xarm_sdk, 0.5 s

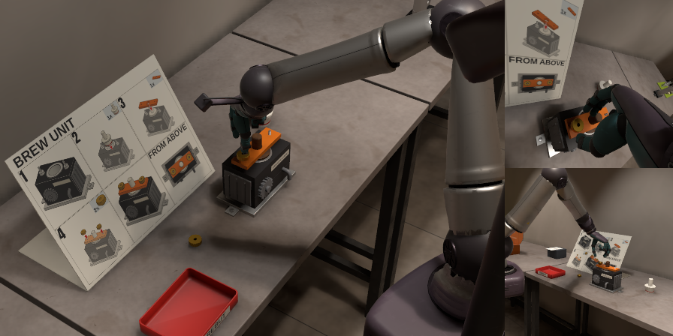R 599 73 174, 0 0 -100, 90 -44 0, 37, tips 15 21 124, 24 73 125, 6 74 124, -10 41 65, -21 39 59. Base. Camera -381 792 1167, 60 -45 -66, -61 -79 0
arm.set_servo_cartesian([599.4, 72.5, 174.2, -179.9, -0.2, 63.6])
arm.set_gripper_position(330)
arm.move_thumb(15.2, 21.4, 123.7)
arm.move_index(23.6, 73.2, 124.9)
arm.move_middle(6.4, 74.2, 124.4)
arm.move_ring(-9.6, 40.5, 65.4)
arm.move_little(-21.2, 38.9, 59.1)
base.move(0.0, 0.0, 0.0)

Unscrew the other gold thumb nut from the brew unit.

arm.set_servo_cartesian([601.7, 65.9, 176.2, -180.0, -0.1, 63.5])
arm.set_gripper_position(356)
arm.move_thumb(15.2, 18.7, 123.9)
arm.move_index(23.6, 75.2, 125.2)
arm.move_middle(6.4, 74.5, 124.7)
arm.move_ring(-10.6, 40.5, 65.8)
arm.move_little(-21.5, 38.8, 59.6)
base.move(0.2, -0.1, 0.0)
